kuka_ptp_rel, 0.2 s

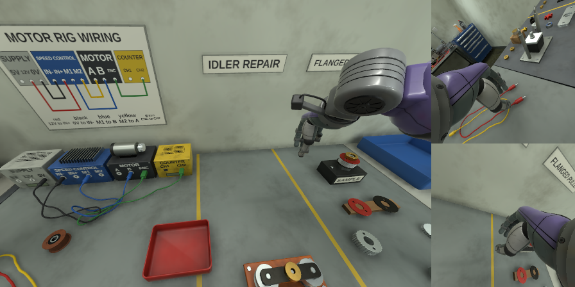R joints 152 75 -110 130 -113 90 -97, 455 -308 193, 0 0 -100, 87 -50 0, 26, tips 15 26 124, 23 67 125, 6 67 125, -10 40 66. L joints 135 68 -117 80 81 -112 151, 422 528 95, 0 0 -100, 80 -60 0, 25, tips 15 -27 124, 24 -66 125, 7 -67 126, -10 -40 66. Torso joints 399. Base. Camera 182 -16 444, 79 -15 -59, -18 -98 0

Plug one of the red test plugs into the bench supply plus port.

R: PTP_REL {A1 0.05, A2 0.03, A3 0.03, A4 0.11, A5 0.02, A6 0.08, A7 0.05}
R: GRIP(26.2)
L: PTP_REL {A1 -0.69, A2 1.21, A3 0.14, A4 0.87, A5 0.32, A6 0.48, A7 1.99}
L: GRIP(24.9)
